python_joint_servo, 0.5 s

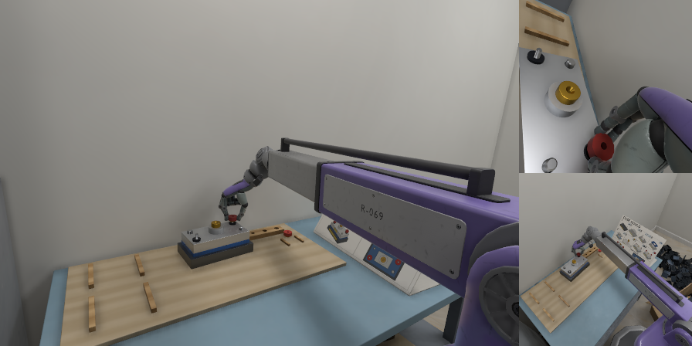R joints -2 87 271 34 -71 -68, 835 136 109, -1 0 -100, 45 89 -1, 24, tips 14 28 122, 24 66 123, 6 67 122, -8 30 74, -17 31 66. Torso joints 709. Base. Camera -63 308 473, 94 -27 -23, -27 -96 4
arm.servo_j([-0.040, 1.519, 0.271, 0.590, -1.239, -1.180])
arm.gripper.move(0.024)
arm.move_thumb(0.014, 0.028, 0.122)
arm.move_index(0.024, 0.066, 0.123)
arm.move_middle(0.006, 0.067, 0.122)
arm.move_ring(-0.008, 0.030, 0.074)
arm.move_little(-0.017, 0.031, 0.066)
torso.move(0.709)
base.move(0.000, 0.000, 0.000)

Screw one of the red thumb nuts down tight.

arm.servo_j([-0.179, 1.515, 0.206, -0.144, -0.890, 0.242])
arm.gripper.move(0.008)
arm.move_thumb(0.018, 0.048, 0.115)
arm.move_index(0.022, 0.054, 0.120)
arm.move_middle(0.005, 0.058, 0.119)
arm.move_ring(-0.008, 0.028, 0.067)
arm.move_little(-0.016, 0.029, 0.060)
